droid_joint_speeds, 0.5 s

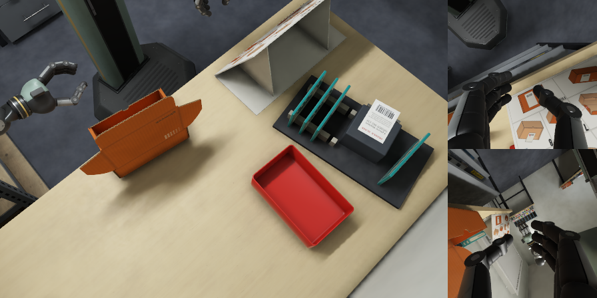R joints 12 90 -86 98 12 64 -35, 239 -339 958, 17 95 -25, -87 26 42, 31, tips 0 -25 145, 23 23 147, 0 24 147, -23 24 146. L joints 95 16 -116 117 -72 -11 58, 411 80 976, 10 11 -99, 66 74 14, 37, tips 0 28 145, 23 -26 147, 0 -26 146, -23 -26 147. Torso joints 871. Base. Camera 889 -541 1838, -21 28 -94, 81 58 -1

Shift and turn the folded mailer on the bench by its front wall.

[0.00, 0.00, 0.00, 0.00, 0.00, 0.00, 0.00, 0.75, 0.000, 0.000, 0.000, 0.000, 0.000, 0.000, 0.000, 0.000, 0.000, 0.000, 0.000, 0.000, 0.00, 0.00, 0.00, 0.00, 0.00, 0.00, 0.00, 0.71, 0.000, 0.000, 0.000, 0.000, 0.000, 0.000, 0.000, 0.000, 0.000, 0.000, 0.000, 0.000, 0.000, 0.056, 0.073, -0.554]
